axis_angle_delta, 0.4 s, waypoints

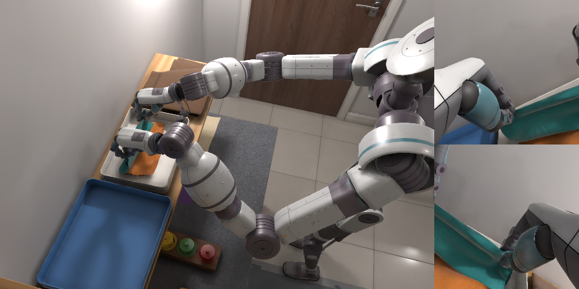R 854 87 431, 37 10 -92, 92 7 38, 0, tips 19 48 154, 30 63 155, 5 63 155. L 841 268 466, 38 -4 -92, -92 -7 -38, 0, tips 20 -48 153, 29 -58 153, 6 -61 153. Base. Camera 420 898 1522, 10 -57 -82, -97 -23 4

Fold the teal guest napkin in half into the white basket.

right position: -1.5 0.0 -0.8; rotation: -0.04 0.11 0.99 3.4; thumb: 0.7 3.5 -1.4; index: -0.1 -2.3 -1.0; middle: 0.2 -1.1 -0.6
left position: -2.6 0.0 -1.5; rotation: -0.08 0.20 0.98 3.3; thumb: 0.5 -2.8 -1.1; index: -0.1 1.7 -0.8; middle: 0.1 0.8 -0.4
base: 0.0 0.0 0.0
